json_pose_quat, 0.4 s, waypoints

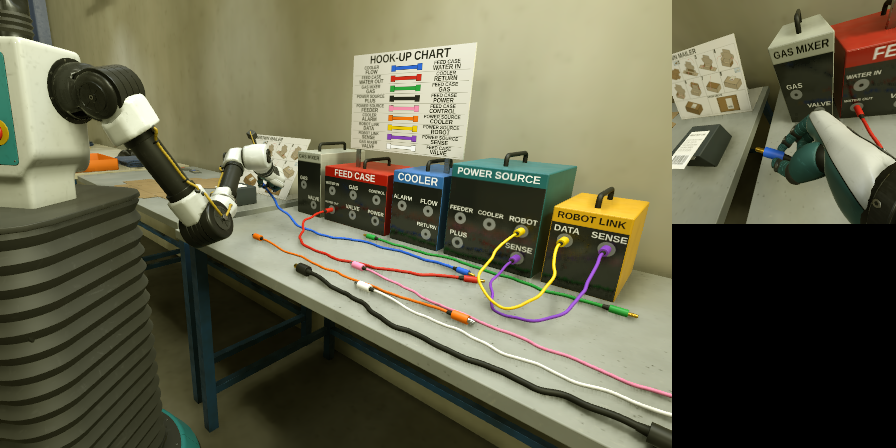R 579 -313 131, 53 56 -64, 70 -72 -6, 3, tips 17 34 124, 16 59 126, 7 45 62, -10 43 56, -22 42 50. Base. Camera -706 -745 377, 95 13 -28, 14 -99 3
{"arm": {"position": [0.579, -0.313, 0.131], "rotation": [0.185, -0.843, -0.328, -0.385], "gripper": 0.003, "thumb": [0.017, 0.034, 0.124], "index": [0.016, 0.059, 0.126], "middle": [0.007, 0.045, 0.062], "ring": [-0.010, 0.043, 0.056], "little": [-0.022, 0.042, 0.050]}, "base": [0.000, 0.000, 0.000]}

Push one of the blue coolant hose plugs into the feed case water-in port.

{"arm": {"position": [0.562, -0.356, 0.141], "rotation": [0.137, -0.886, -0.181, -0.405], "gripper": 0.000, "thumb": [0.019, 0.053, 0.117], "index": [0.019, 0.041, 0.118], "ring": [-0.011, 0.043, 0.056], "little": [-0.021, 0.042, 0.050]}}
